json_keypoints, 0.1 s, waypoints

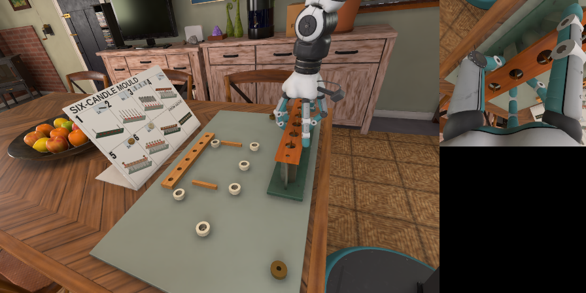R 436 -36 135, 9 1 -100, 98 18 9, 56, tips 0 -35 147, 103 -36 137, 21 30 147, -21 30 146, -99 -35 140. Base. Camera 275 525 455, 52 -64 -56, -82 -56 -12
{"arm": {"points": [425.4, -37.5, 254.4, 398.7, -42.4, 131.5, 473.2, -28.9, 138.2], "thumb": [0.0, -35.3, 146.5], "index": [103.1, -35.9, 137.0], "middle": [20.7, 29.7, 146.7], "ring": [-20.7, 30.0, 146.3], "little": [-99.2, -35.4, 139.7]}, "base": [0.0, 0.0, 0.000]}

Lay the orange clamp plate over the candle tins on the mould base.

{"arm": {"points": [425.1, -37.7, 244.3, 406.3, -41.6, 121.9, 465.8, -30.2, 127.6], "thumb": [0.0, -26.4, 143.2], "index": [99.4, -32.5, 140.2], "middle": [18.4, 18.8, 144.0], "ring": [-18.9, 19.0, 143.3], "little": [-99.8, -32.4, 140.1]}, "base": [0.5, 0.0, 0.000]}
